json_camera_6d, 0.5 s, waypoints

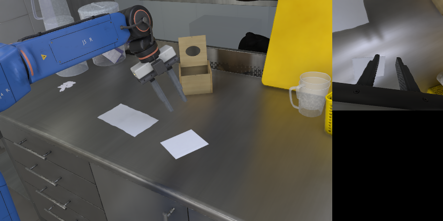R 31 -25 973, 45 76 46, 81 -57 14, 42. Camera 1432, -11 -85 -52
{"arm": {"position": [0.031, -0.025, 0.973], "rotation": [-0.369, -0.309, 0.876, 0.812, -0.566, 0.142], "gripper": 0.042}}

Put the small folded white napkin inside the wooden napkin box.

{"arm": {"position": [0.045, 0.057, 0.925], "rotation": [-0.479, -0.420, 0.771, 0.870, -0.344, 0.353], "gripper": 0.042}}
